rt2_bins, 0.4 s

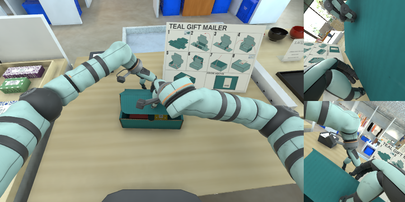R 455 -5 160, 14 26 -96, 99 -2 14, 51, tips 13 7 105, 18 71 105, 3 70 105. L 580 14 70, 5 0 -100, 2 100 1, 19, tips 13 -23 105, 17 -55 106, 4 -56 105. Base. Head 0 45. Camera 147 0 547, 60 0 -80, 0 -100 0

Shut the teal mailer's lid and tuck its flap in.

0 131 128 114 128 115 128 95 128 128 128 128 128 128 128 129 128 128 128 128 128 128 128 192 128 128 128 129 128 128 128 128 128 128 128 128 128 128
